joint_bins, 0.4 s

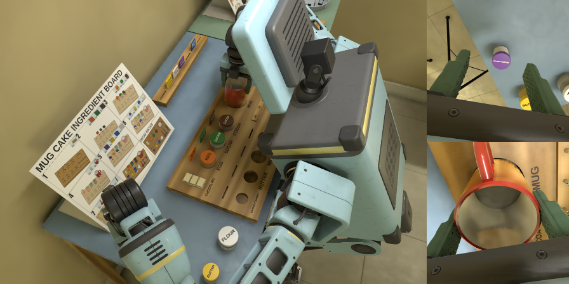R joints 137 47 -88 128 -74 94 -7, 389 -175 99, 0 0 -100, -100 1 0, 80. L joints 131 80 -74 111 100 -112 -3, 414 447 146, 0 0 -100, -59 -81 0, 64. Torso joints 321. Base. Camera 143 640 941, 22 -54 -81, -93 -37 -1

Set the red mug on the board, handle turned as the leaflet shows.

124 128 126 130 122 125 129 162 128 128 128 128 128 128 128 149 128 128 128 128
